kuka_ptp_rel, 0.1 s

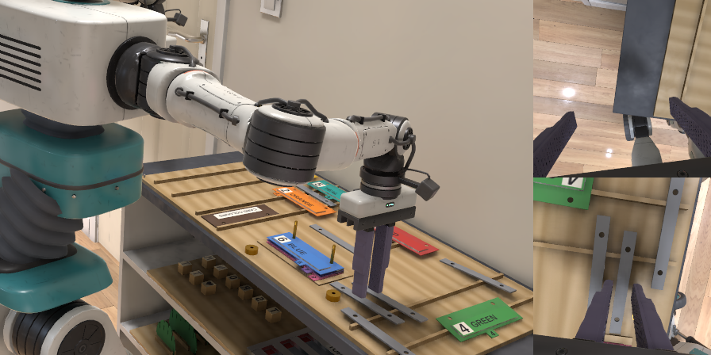R joints 86 114 -95 120 84 -83 -67, 237 -536 845, -2 -6 -100, -96 28 0, 26. L joints 101 46 -90 113 -80 94 -112, 410 180 953, 0 0 -100, 0 -100 0, 128. Torso joints 317. Base. Camera -705 -971 1399, 76 54 -35, 61 -79 11

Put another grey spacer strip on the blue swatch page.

R: PTP_REL {A1 -0.26, A2 -0.12, A3 -0.51, A4 -0.07, A5 -0.30, A6 0.70, A7 0.12}
